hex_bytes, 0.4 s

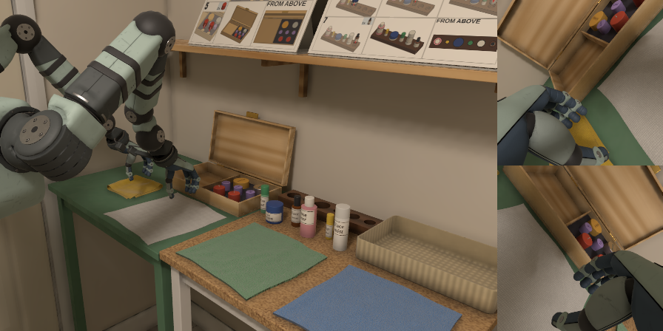R -184 462 1158, 0 100 0, 66 0 75, 46, tips 12 10 105, 18 69 105, 3 69 105, -10 69 102. L -325 462 1292, 1 100 1, -70 1 -72, 46, tips 13 -10 104, 18 -68 106, 3 -69 105, -10 -69 102. Base. Camera 1339, 0 32 95, 100 -1 0

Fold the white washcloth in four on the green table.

8088088058008008006EF8008008008008008008008008008008008007F87F88078008008006DC8008008008008008008008008008008008006F27D46F7
